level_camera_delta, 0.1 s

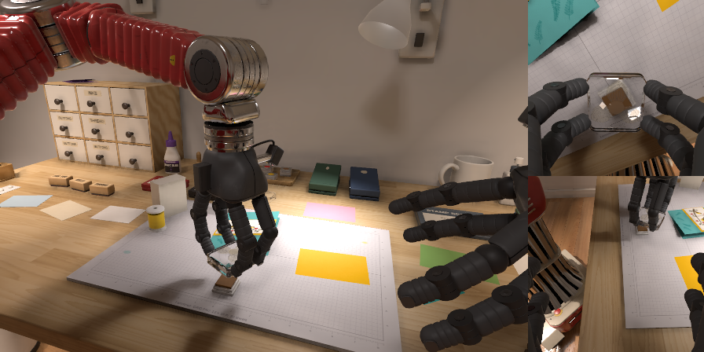R 138 160 245, -81 53 26, 31 0 95, 126, tips 18 -74 147, 18 74 147, -18 74 147, -18 -74 147. L -39 245 383, 1 100 1, 68 0 -73, 46, tips 18 31 146, 18 -31 146, -18 -31 146, -18 31 146. Camera 305, 1 33 94, 100 -2 0

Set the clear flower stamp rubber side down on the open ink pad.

R500500500t500500500i500500500m500500501r500500500 L492519491499500501485t500489497i500516496m500516497r500484497
